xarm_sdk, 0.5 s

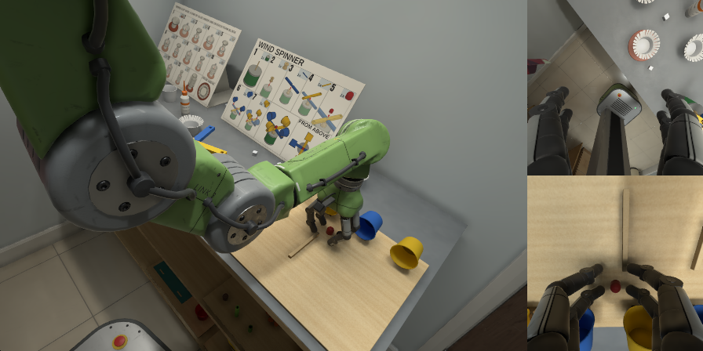R 502 -302 30, 0 0 -100, 17 99 0, 32, tips 18 -24 147, 18 24 147, -18 24 147, -18 -24 147. L 374 394 234, 0 0 -100, 64 -77 0, 126, tips 18 74 147, 18 -74 147, -18 -74 147, -18 74 147. Base. Camera -10 -399 568, 67 38 -63, 57 -81 12
right.set_servo_cartesian([502.3, -301.9, 29.7, -180.0, -0.2, 170.2])
right.set_gripper_position(216)
right.move_thumb(18.5, -24.0, 146.5)
right.move_index(18.4, 23.9, 146.5)
right.move_middle(-18.4, 23.7, 146.7)
right.move_ring(-18.4, -24.0, 146.5)
left.set_servo_cartesian([373.8, 394.3, 233.8, -180.0, 0.2, 40.0])
left.set_gripper_position(850)
left.move_thumb(18.4, 74.0, 146.6)
left.move_index(18.4, -74.1, 146.5)
left.move_middle(-18.4, -74.1, 146.5)
left.move_ring(-18.4, 74.1, 146.5)
base.move(0.0, 0.0, 0.0)

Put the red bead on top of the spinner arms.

right.set_servo_cartesian([501.7, -302.0, 24.2, -180.0, 0.0, 170.2])
right.set_gripper_position(202)
right.move_thumb(18.5, -21.6, 146.5)
right.move_index(18.4, 22.9, 146.5)
right.move_middle(-18.4, 20.7, 146.7)
right.move_ring(-18.4, -21.6, 146.5)
left.set_servo_cartesian([373.6, 394.5, 233.7, -180.0, 0.2, 40.0])
base.move(0.1, 0.0, 0.0)
